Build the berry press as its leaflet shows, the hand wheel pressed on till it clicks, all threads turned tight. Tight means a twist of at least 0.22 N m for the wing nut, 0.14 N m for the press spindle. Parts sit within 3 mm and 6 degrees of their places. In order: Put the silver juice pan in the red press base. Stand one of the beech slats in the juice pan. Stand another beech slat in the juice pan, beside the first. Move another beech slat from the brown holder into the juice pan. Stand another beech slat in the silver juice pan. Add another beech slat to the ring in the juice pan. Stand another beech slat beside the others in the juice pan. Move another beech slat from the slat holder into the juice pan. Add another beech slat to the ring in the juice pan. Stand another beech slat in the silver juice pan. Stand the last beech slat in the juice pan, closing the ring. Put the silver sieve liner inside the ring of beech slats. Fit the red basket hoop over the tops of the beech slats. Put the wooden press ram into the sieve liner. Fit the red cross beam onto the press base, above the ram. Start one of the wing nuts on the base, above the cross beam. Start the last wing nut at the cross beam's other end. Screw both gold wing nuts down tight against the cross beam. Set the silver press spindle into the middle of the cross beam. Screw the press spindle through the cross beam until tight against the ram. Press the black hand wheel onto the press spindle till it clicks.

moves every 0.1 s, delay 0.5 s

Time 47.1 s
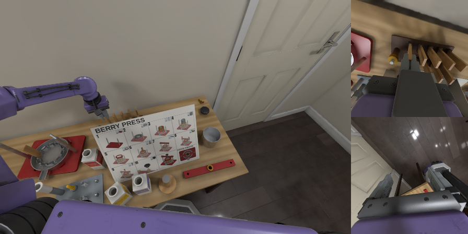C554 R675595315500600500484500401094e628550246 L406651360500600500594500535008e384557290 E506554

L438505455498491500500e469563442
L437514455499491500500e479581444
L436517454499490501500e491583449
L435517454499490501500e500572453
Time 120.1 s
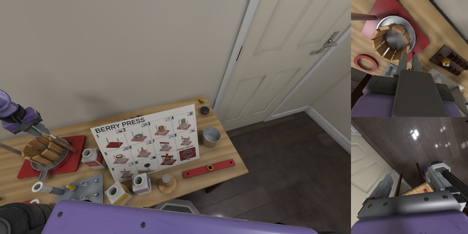C554 R675594315500600500484500401094e628550247 L354634327500600500575499566017e365573244 E506554

L582484505499513499500
L584490505499513499500
L585493505499514499500
L585494505500514499508
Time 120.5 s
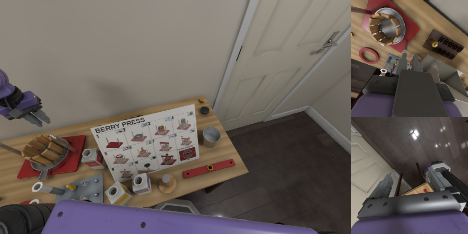C554 R675594315500600500484500401094e628550247 L372615328500600500583500556017e365572244 E506554

L585494505500514499500
L585494505500514499500e519495556
L585494505500514499500e526494560
L585494505500514499507e532496562
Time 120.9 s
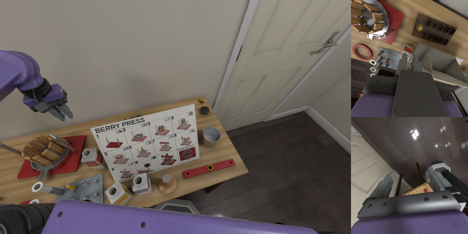C554 R675594315500600500484500401094e628550247 L398609329500600500590500543017e365571253 E506554

L585494505500515499500
L585494505500515499500
L585495504500515499500e553491558
L585494504500514500507e558492554
